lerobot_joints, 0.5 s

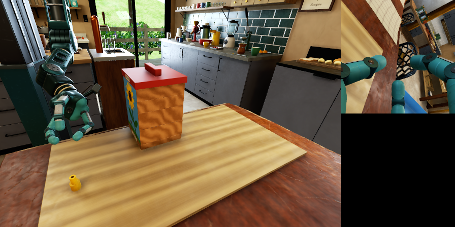R joints 87 6 74 58 -43 1, 181 -537 157, 9 -97 -21, -85 -18 49, 36, tips 0 -27 152, 23 13 152, -22 13 153. Torso joints 839. Base. Camera 353 -915 400, 21 85 -48, 98 -22 3
{"j1.pos": 86.6, "j2.pos": 6.5, "j3.pos": 73.9, "j4.pos": 58.3, "j5.pos": -42.8, "j6.pos": 1.5, "grip.pos": 24, "thumb_x.pos": 0.0, "thumb_y.pos": -26.6, "thumb_z.pos": 152.3, "index_x.pos": 23.0, "index_y.pos": 13.3, "index_z.pos": 152.1, "middle_x.pos": -22.5, "middle_y.pos": 13.0, "middle_z.pos": 152.7, "t1.pos": 838.9, "forward.pos": 0.0, "left.pos": 0.0, "turn_left.pos": 0.0}

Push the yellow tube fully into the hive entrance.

{"j1.pos": 86.5, "j2.pos": 6.4, "j3.pos": 74.7, "j4.pos": 57.6, "j5.pos": -43.3, "j6.pos": 2.5, "grip.pos": 24, "thumb_x.pos": 0.0, "thumb_y.pos": -25.8, "thumb_z.pos": 152.5, "index_x.pos": 23.4, "index_y.pos": 13.1, "index_z.pos": 152.2, "middle_x.pos": -22.5, "middle_y.pos": 13.6, "middle_z.pos": 152.8, "t1.pos": 817.0, "forward.pos": 0.0, "left.pos": 0.0, "turn_left.pos": 0.0}
